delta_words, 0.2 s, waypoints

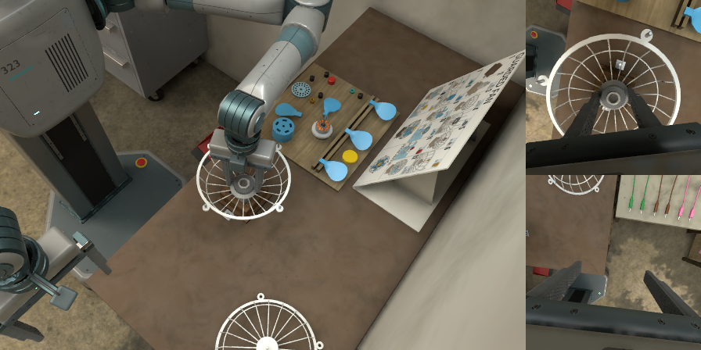R -295 716 164, 0 100 0, -63 0 -78, 128. L -19 872 471, 1 100 0, 97 -1 -24, 58. Base. Camera 952, 3 87 49, 100 -3 0

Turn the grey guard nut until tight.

R right 0 tipaway 0 L right 0 ccw 37 B500500500
